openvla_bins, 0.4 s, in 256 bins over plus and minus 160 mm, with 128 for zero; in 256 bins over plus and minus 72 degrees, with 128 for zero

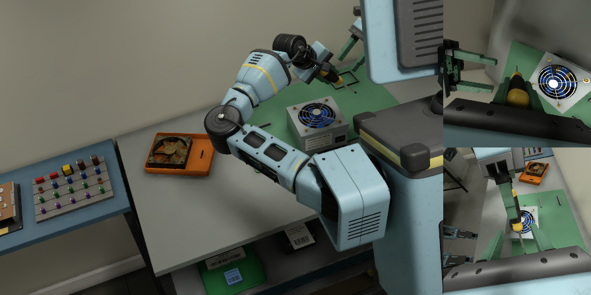R 379 -258 1531, -56 76 33, -44 -61 66, 55. L 325 -216 1527, 68 27 68, -60 74 30, 31. Base. Camera 1235, -13 -69 -71

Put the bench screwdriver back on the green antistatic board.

110 152 138 129 127 127 128 128 128 128 128 128 128 0 128 128 128
